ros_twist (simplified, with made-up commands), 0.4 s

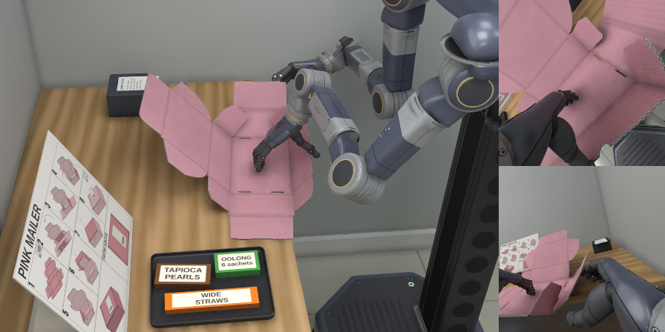R 313 -353 75, 41 77 -48, 91 -31 28, 73, tips 15 3 124, 21 90 126, 4 90 125, -12 91 122, -27 92 108. L 353 -106 29, -28 13 -95, -93 22 30, 96, tips 15 26 115, 21 -118 117, 2 -120 116, -13 -121 113, -28 -117 92. Base. Camera 590 1272 1080, -8 -79 -61, -100 9 1

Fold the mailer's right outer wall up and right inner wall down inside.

right_twist: {linear: {x: 0.119, y: 0.096, z: 0.055}, angular: {x: -0.21, y: -0.29, z: 0.51}}
right_gripper: {position: 0.073}
right_thumb: {thumb_x: 0.000, thumb_y: 0.000, thumb_z: 0.000}
right_index: {index_x: 0.000, index_y: 0.000, index_z: 0.000}
right_middle: {middle_x: 0.000, middle_y: 0.000, middle_z: 0.000}
right_ring: {ring_x: 0.000, ring_y: 0.000, ring_z: 0.000}
right_little: {little_x: 0.000, little_y: 0.000, little_z: 0.000}
left_twist: {linear: {x: 0.019, y: 0.037, z: -0.002}, angular: {x: 0.04, y: -0.06, z: -0.62}}
left_gripper: {position: 0.096}
left_thumb: {thumb_x: -0.003, thumb_y: -0.001, thumb_z: -0.001}
left_index: {index_x: 0.000, index_y: 0.001, index_z: -0.002}
left_middle: {middle_x: 0.003, middle_y: 0.000, middle_z: -0.001}
left_ring: {ring_x: 0.000, ring_y: 0.000, ring_z: 0.000}
left_little: {little_x: 0.000, little_y: 0.000, little_z: 0.000}
cmd_vel: {linear: {x: 0.000, y: 0.000}, angular: {z: 0.000}}
